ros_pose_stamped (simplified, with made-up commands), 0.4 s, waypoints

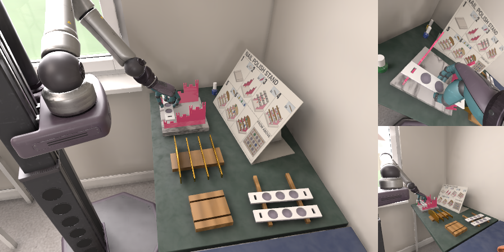R 403 178 847, 0 -1 -100, 97 -23 0, 35, tips 15 22 124, 23 72 125, 6 72 125, -10 43 56, -22 42 51. Base. Camera 156 -725 1544, 27 70 -67, 93 -38 -3
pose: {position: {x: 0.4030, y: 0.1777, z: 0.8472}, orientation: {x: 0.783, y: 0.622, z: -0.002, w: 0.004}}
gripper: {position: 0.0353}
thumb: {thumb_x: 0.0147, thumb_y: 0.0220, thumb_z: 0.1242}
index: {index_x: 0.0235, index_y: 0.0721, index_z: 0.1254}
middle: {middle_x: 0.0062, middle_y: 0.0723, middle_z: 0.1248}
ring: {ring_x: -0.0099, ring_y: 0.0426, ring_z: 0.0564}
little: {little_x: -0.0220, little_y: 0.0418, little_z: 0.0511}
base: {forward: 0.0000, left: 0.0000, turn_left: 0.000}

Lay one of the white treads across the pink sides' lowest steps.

pose: {position: {x: 0.4042, y: 0.1756, z: 0.8477}, orientation: {x: 0.786, y: 0.618, z: 0.000, w: 0.001}}
gripper: {position: 0.0203}
thumb: {thumb_x: 0.0159, thumb_y: 0.0357, thumb_z: 0.1214}
index: {index_x: 0.0228, index_y: 0.0645, index_z: 0.1233}
middle: {middle_x: 0.0061, middle_y: 0.0658, middle_z: 0.1230}
ring: {ring_x: -0.0101, ring_y: 0.0419, ring_z: 0.0566}
little: {little_x: -0.0214, little_y: 0.0409, little_z: 0.0519}
base: {forward: -0.0003, left: -0.0001, turn_left: 0.000}
